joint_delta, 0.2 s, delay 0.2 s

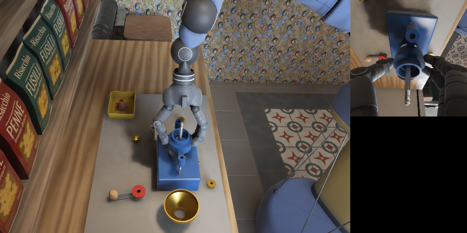R joints 114 44 -112 107 -59 18 -7, 791 -160 163, 11 34 -93, -96 29 0, 65, tips 0 -45 176, 15 43 178, -15 43 178. Torso joints 590. Camera 1049 344 843, -29 -63 -72, -93 36 7

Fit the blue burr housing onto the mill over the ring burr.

R493501499500504494498485t500525494i500480496m500480496
